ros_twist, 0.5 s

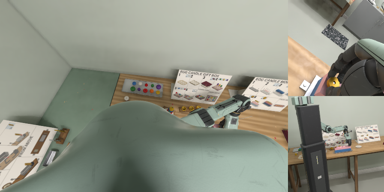R 57 -629 904, 0 0 -100, -94 34 0, 17, tips 20 36 148, 32 72 150, 7 73 149, -14 52 67. Base. Camera 90 -15 1684, 43 -10 -90, -23 -97 0

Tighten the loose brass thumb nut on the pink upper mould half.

twist: {linear: {x: 0.001, y: -0.001, z: -0.002}, angular: {x: 0.00, y: 0.00, z: 0.35}}
gripper: {position: 0.020}
thumb: {thumb_x: -0.005, thumb_y: -0.037, thumb_z: 0.007}
index: {index_x: 0.005, index_y: 0.021, index_z: 0.004}
middle: {middle_x: 0.000, middle_y: 0.016, middle_z: 0.005}
ring: {ring_x: 0.000, ring_y: 0.000, ring_z: 0.000}
cmd_vel: {linear: {x: 0.000, y: 0.000}, angular: {z: 0.000}}
